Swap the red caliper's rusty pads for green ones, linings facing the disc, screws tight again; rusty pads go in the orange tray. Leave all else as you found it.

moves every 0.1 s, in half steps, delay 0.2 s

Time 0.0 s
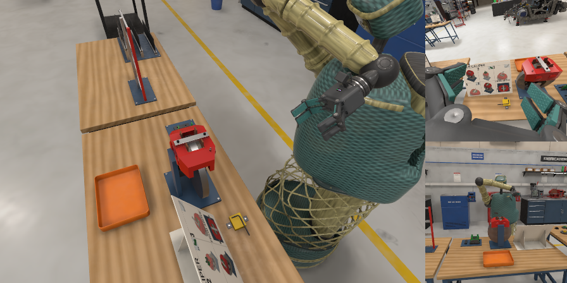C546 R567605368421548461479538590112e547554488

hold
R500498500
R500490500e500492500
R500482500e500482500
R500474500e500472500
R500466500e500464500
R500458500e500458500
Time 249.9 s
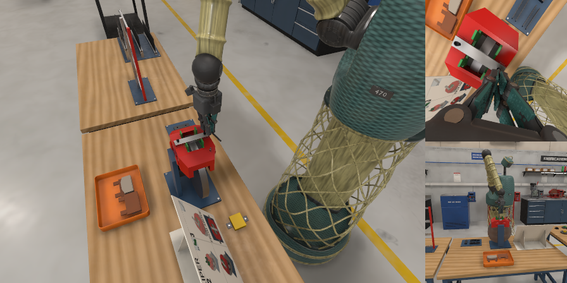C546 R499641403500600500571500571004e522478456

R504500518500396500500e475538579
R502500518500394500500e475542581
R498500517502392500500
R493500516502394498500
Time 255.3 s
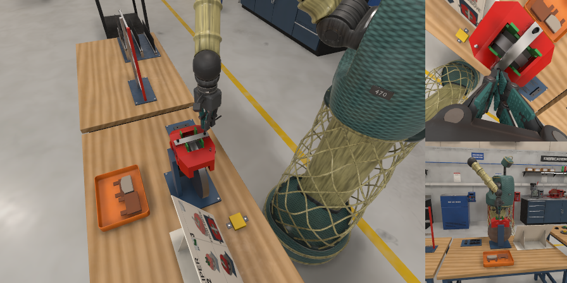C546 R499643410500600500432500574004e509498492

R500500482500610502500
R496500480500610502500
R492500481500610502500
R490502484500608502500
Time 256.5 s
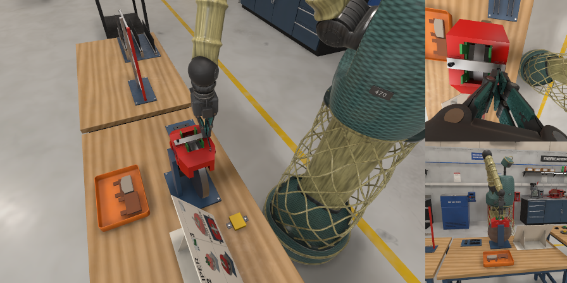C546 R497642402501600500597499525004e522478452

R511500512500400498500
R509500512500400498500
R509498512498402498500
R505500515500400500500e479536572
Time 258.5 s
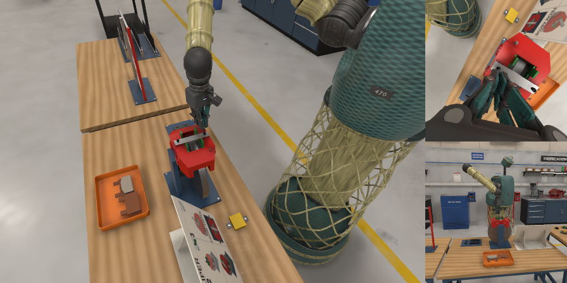C546 R492641409500600500433500425004e504517508

R498502492500452500500
R501502496500476500500
hold
hold
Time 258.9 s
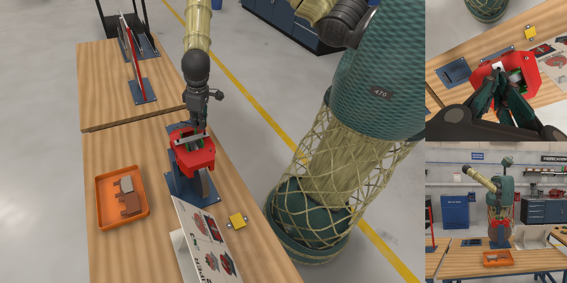C546 R491642408500600500475500403004e502519508

R500500500
R502502500
R502504500
R502506500
R502506500
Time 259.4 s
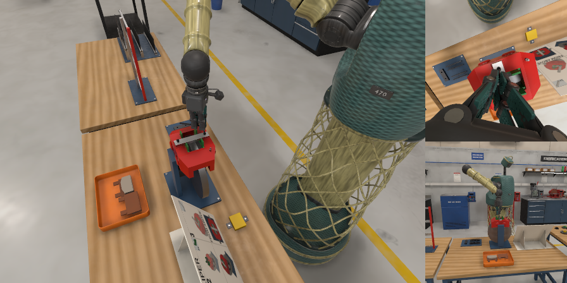C546 R491642408500600500476500403004e502520508

R502506500498500500500
hold
hold
R503500505502542500500
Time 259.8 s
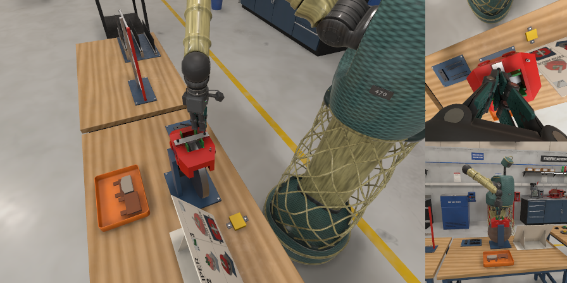C546 R491643408500600500476500403004e502520508

R507500511502586500500
R511500514500602500500
R513500511500604502500
R514500509502604500500
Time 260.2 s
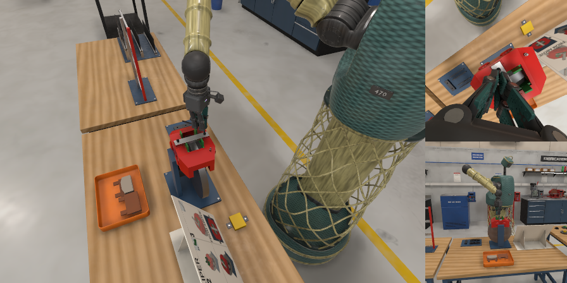C546 R492643409500600500440500420004e504518508

R515500505502604500500
R517500502502602500500
R516500498500600500500
R518500496500600500500
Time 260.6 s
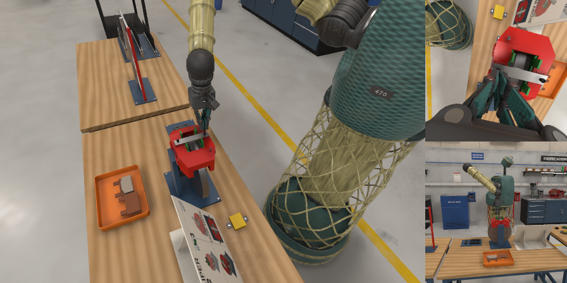C546 R495643411500600500401500483004e506511505

R515500493500598500500
R514500489500600500500
R511500487500602500500
R509502484500604500500
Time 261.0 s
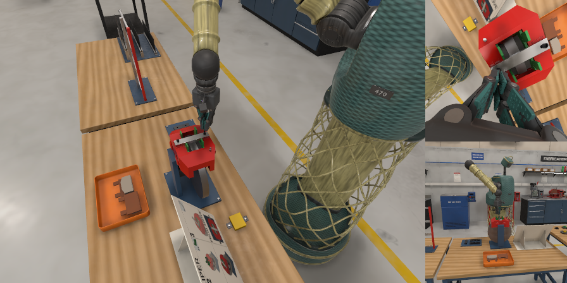C546 R498643410500600500416500554004e507503497

R506502482500606500500
R504502481500604500500
R500502482500604500500
R496502482500604502500
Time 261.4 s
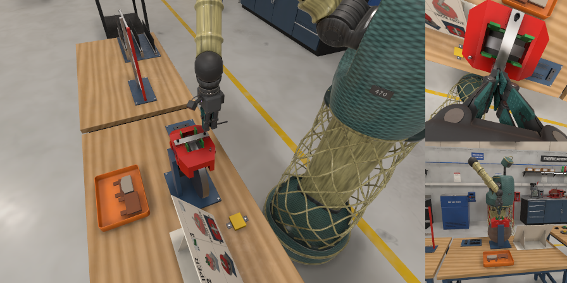C546 R501643407500600500478500597004e509495485

R494502483500604502500
R490502484500604502500
R487502487500604502500
R485502489500604502500
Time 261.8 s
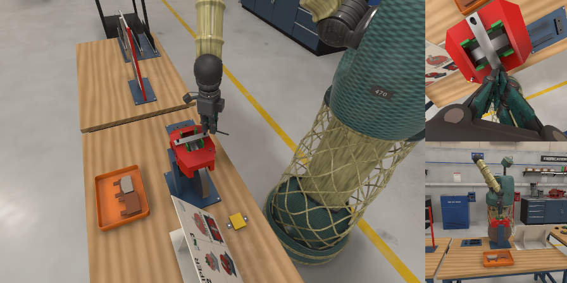C546 R500643404501600500552499585004e513487471

R484500491500600502500
R488496494501568504500
R496490499
R502486502500472502500
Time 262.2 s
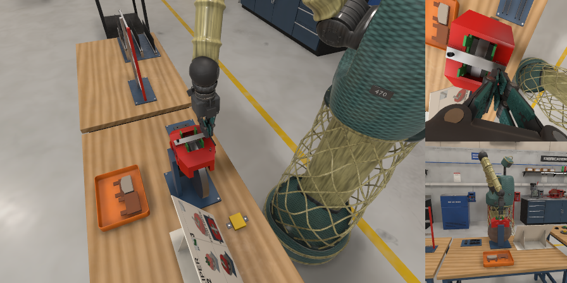C546 R497643402501600499596499529004e518482458

R512490506500426500500
R515498511500404498500
R513500511500400498500
R511500512500400500500
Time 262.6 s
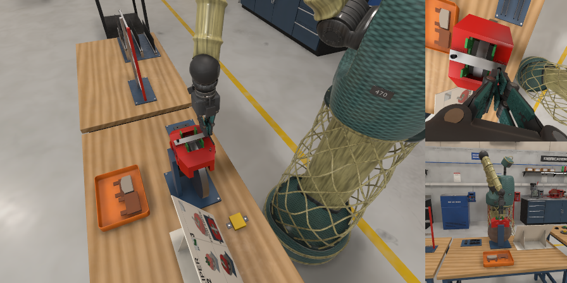C546 R498641402500600500588500547004e517482463

R509498512500398500500
R507498515500400500500
R504500518500400500500
R500502516500400500500
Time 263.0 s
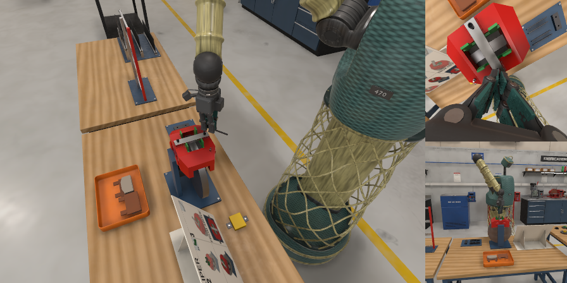C546 R500641405500600500533500594004e512490480

R497500515500400498500
R495500513500400498500e491536551
R491500514500400500500e492534547
R488498511500400500500e493536543
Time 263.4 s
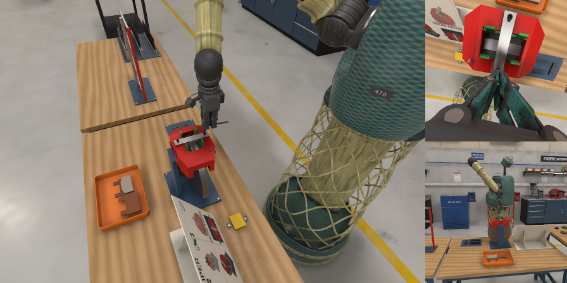C546 R500642409501600500452500588004e508501496

R487498507500400500500
R487500505500400500500
R486500503500400500500
R485500499500400500500
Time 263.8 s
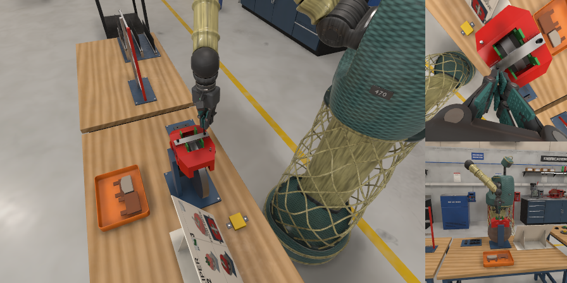C546 R497641411500600500405500532004e507509505

R485500497500400500500
R484500493500400500500
R486500491500400500500
R489498486500400500500
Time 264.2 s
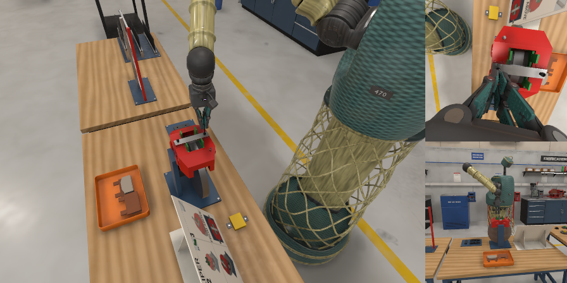C546 R493642411500600500409500459004e505516509

R493500485500400500500
R495500487498420500500
R498502492500446500500
R499502496500470500500
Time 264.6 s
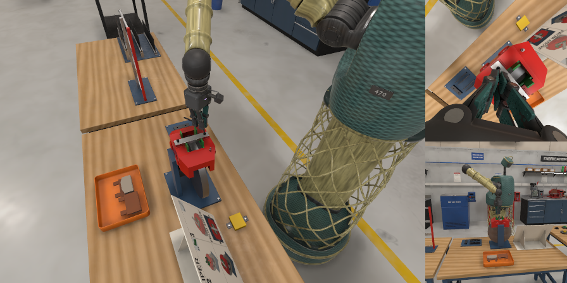C546 R491642409500600500452500412004e503519509

R502502498
R502500498
R502500500500500500500
hold
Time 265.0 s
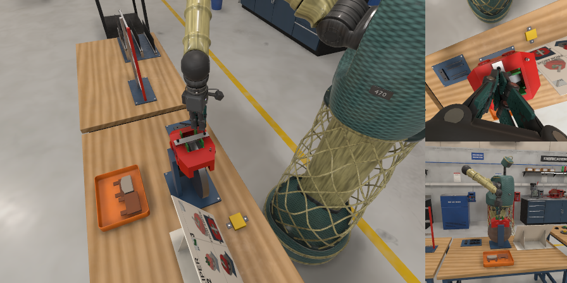C546 R491642408500600500476500403004e502521509

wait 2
R503500497
R503504497
R502506500500498500500
hold
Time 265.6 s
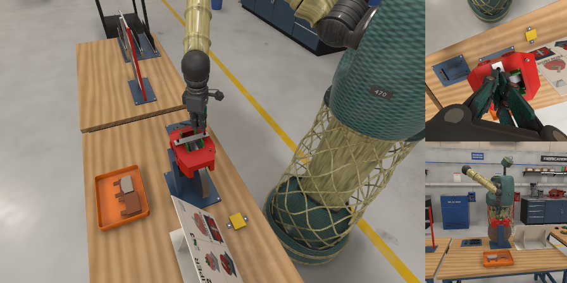C546 R491643407500600500476500403004e502521509

R502504500500500500500
hold
hold
R505500505500544500500
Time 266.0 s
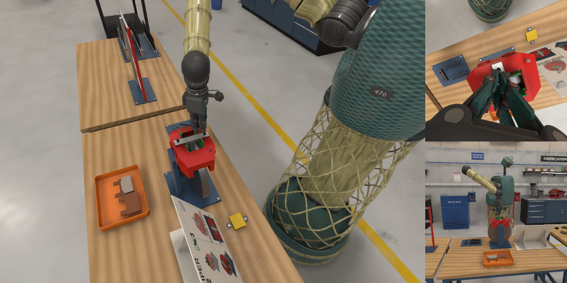C546 R491643407500600500477500403004e502521509

R509498512500586500500
R511498514500602500500
R515498511502604500500
R516498507502602500500
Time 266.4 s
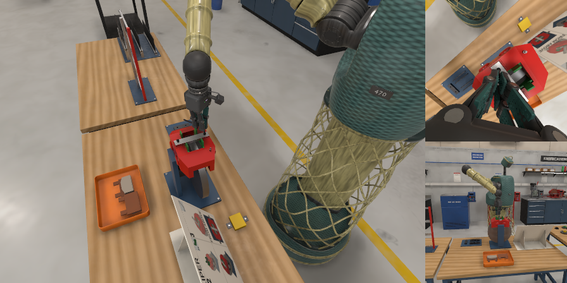C546 R492643409500600499441499420004e503520509

R517498504502600500500
R517500502500600500500
R518500500500600500500
R518500496500598500500
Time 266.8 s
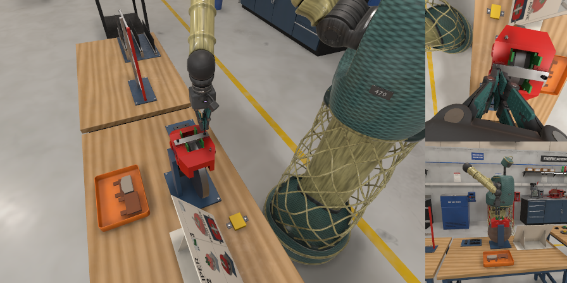C546 R495643411500600500402500482004e505514507

R517500492500598500500
R514500491500600500500
R513500487500600498500
R511500485500600500500e502474465
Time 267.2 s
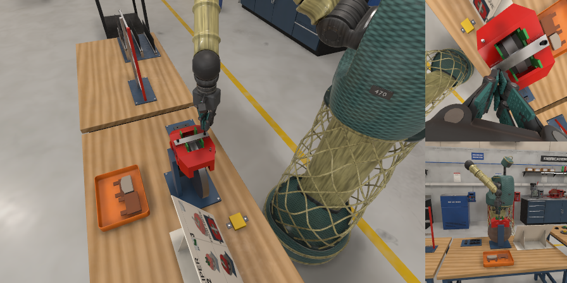C546 R499643410500600500420499560004e507505499

R509500484500602500500e505470458
R504500483498604500500e507466451
R502500481500604500500e510464444
R498500482500604502500e513462438
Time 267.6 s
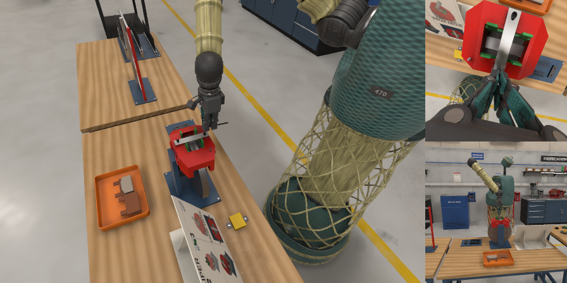C546 R501643407501600500483500599004e508499490

R496500482500604502500
R492500483500604502500
R489500486500604502500
R487500489500604502500
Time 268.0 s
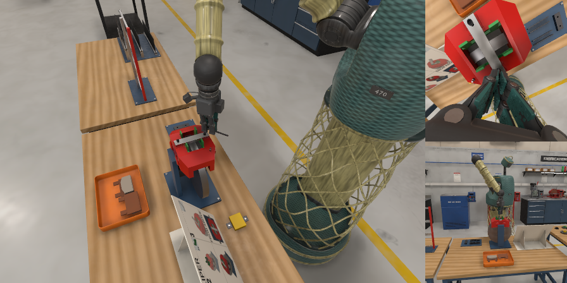C546 R500644403501600500557499582004e511491477

R486500491501602504500
R488496494501576504500
R495488497500536502500
R502486502500482500500
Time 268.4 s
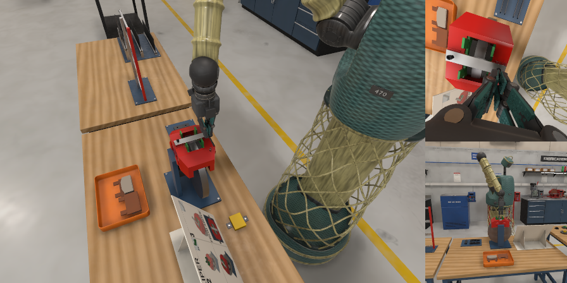C546 R497644402501600500596500526004e516484463

R512490506500434500500
R514496509500406500500
R514498509500398500500
R511500512500400500500
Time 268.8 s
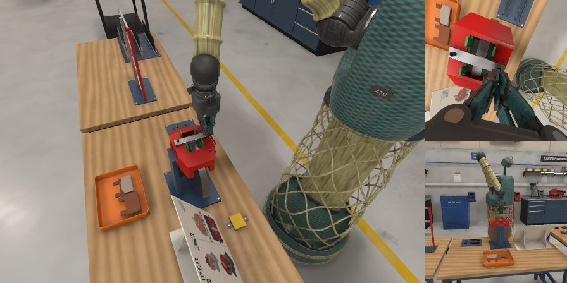C546 R499642403500600500580500560004e514487472

R509500514500400500500
R507500515500400498500
R504500518500400498500
R500500516500402500500
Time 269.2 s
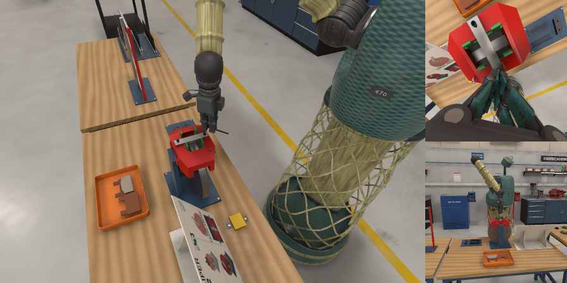C546 R501641405500600500518500598004e510495486

R497498515500400500500
R495498513500400500500
R493500514500400500500
R490500510500400500500
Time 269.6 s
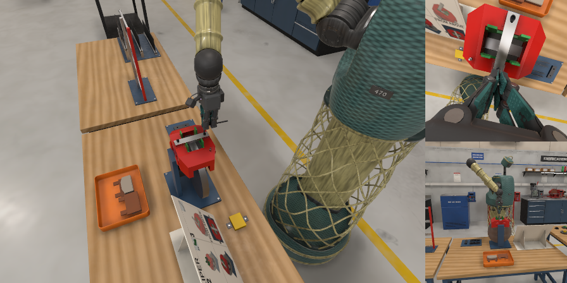C546 R500641408500600500455500589004e508502496

R488500509500400500500
R485500505500400500500
R486500503500400498500
R485500499500400500500
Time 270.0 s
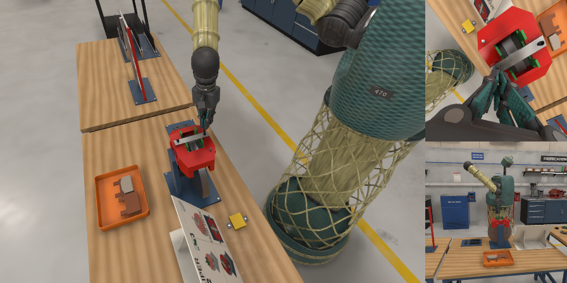C546 R497642411500600500407500535004e506510505

R485500497500400500500
R484498493500400500500
R486498491500400500500
R489500488500398500500
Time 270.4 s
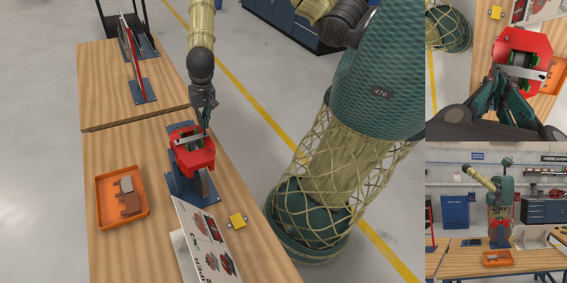C546 R493641410500600500411500455004e504517510

R491500486500400500500
R493500487500416500500
R498502490500440500500
R501502494498464500500
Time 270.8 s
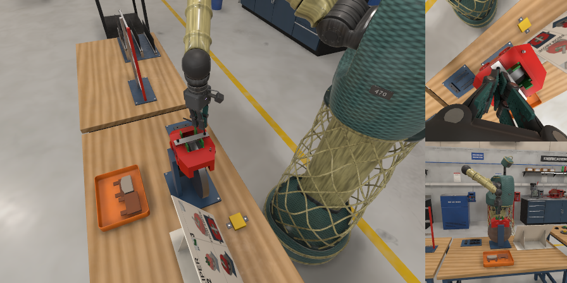C546 R491642408500600500461500408004e502521510

hold
R502502500
R502500500500500500500
hold
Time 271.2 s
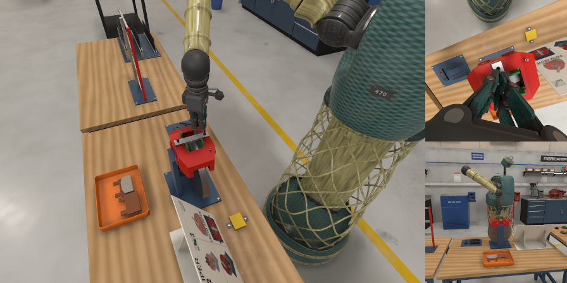C546 R491642407500600500476500403004e502522510

hold
R502500500
R502502500502498500500
R502504502
R502506500
R502506500
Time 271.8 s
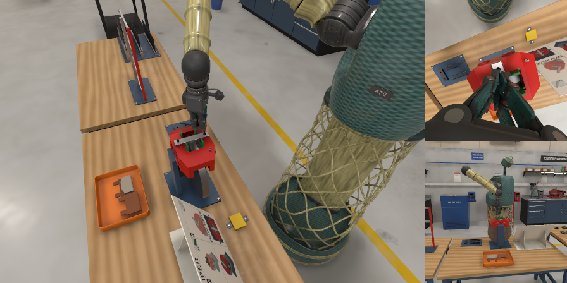C546 R491643407500600500477500403004e502522509

hold
hold
R502500500
hold
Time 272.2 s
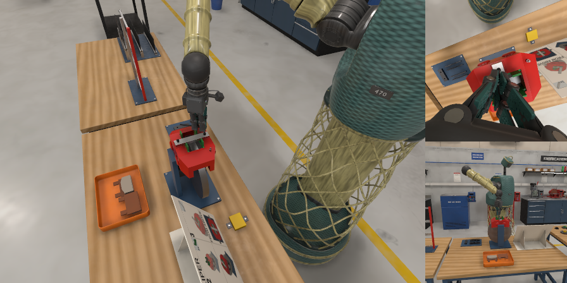C546 R491644407500600500477500403004e501523509

R502500502500508500500
R506500507500542500500
R509500512500580500500
R511500514502600500500
R513500513502604500500
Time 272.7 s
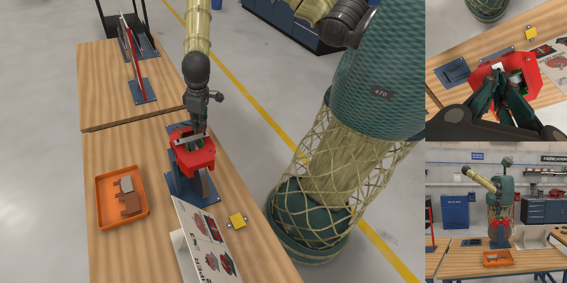C546 R491644408500600500465500406004e502522510

R516500509502602500500
R518500506502604500500
R517500504502602500500
R518500500502600500500
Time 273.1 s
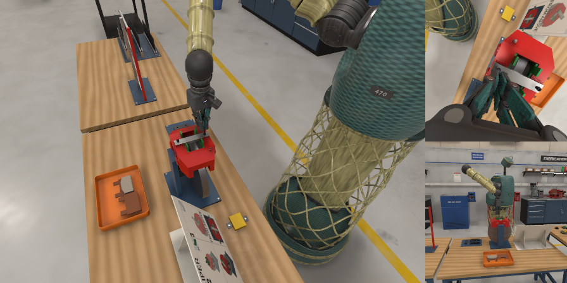C546 R494644411500600500411500455004e504518510

R518500498502598500500e503476479
R517500494500598500500
R515500493500598500500
R514500489502600500500
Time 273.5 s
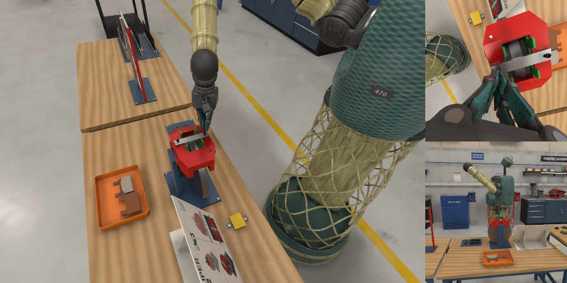C546 R498644411500600500407500536004e505511504

R510500490502590500500
R508500490500576500500
R506500490500568500500
R504500491500564500500
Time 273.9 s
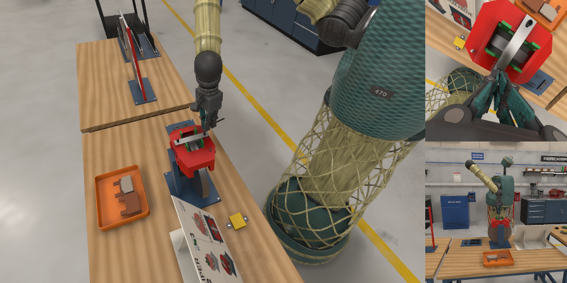C546 R500644409500600501450500587004e506505497

R504500489500566502500
R502500489500566502500
R502500491500554502500e504484472
R501500494500538502500e502488481
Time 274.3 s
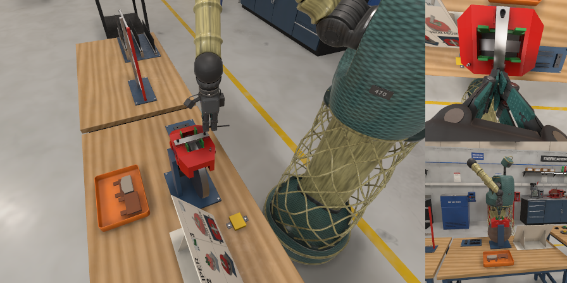C546 R501644407501600500494500600004e507500491

R501500496500528502500
R501500496500526502500
R501500496502526502500
R501500496502526502500
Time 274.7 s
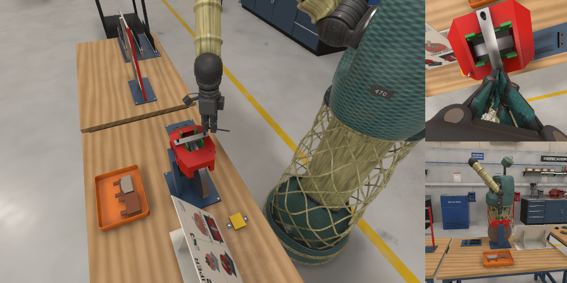C546 R501644405501600500519500598004e507499488

R501500496500526502500
R499500496501526504500
R499500496503526503500
R499500496502526502500
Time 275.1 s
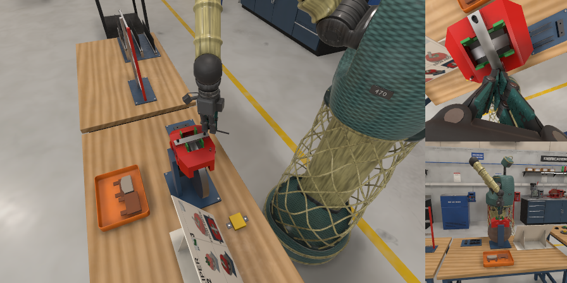C546 R500644405501600499534500594004e508497486

R499500496502526502500
R499500496500528502500
R499502496501528504500
R499502496503528503500
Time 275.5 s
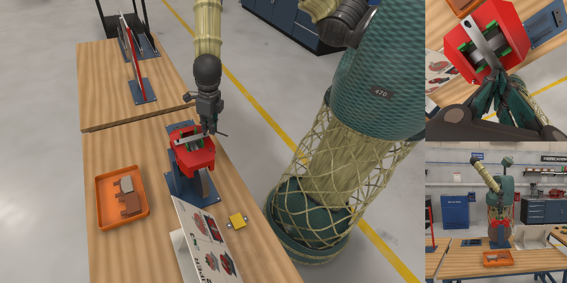C546 R500644404502600500547500588004e508496484

R499502496502528502500
R499500496502528502500
R499500496502528502500
R499502496502528502500
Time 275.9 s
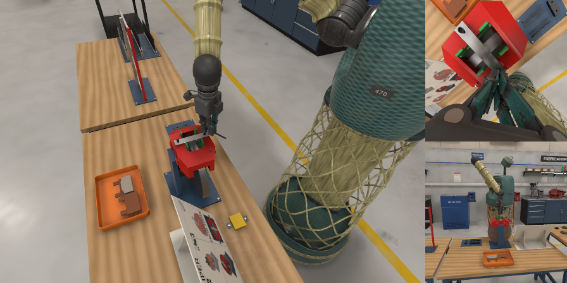C546 R500644404501600499559500581004e509495482

R499502496503528503500
R497502497505530503500
R502500500500498500500
R502500500
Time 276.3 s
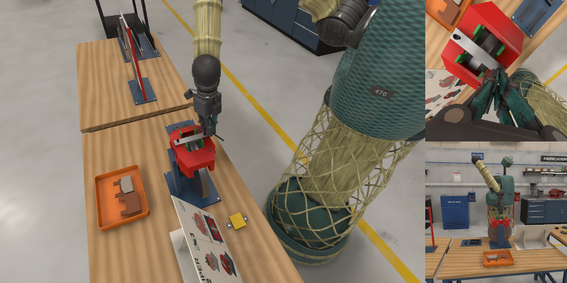C546 R499644403501600499570500571004e510493479

hold
hold
hold
R502500500500494500500
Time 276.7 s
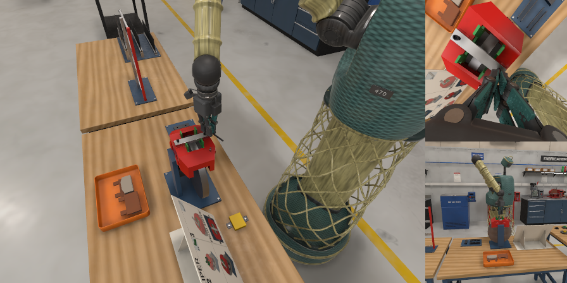C546 R499644403501600499570500572004e510493479

R504498499502490502500
R504492499502492502500
R502486500500492500500
R503486503500476500500
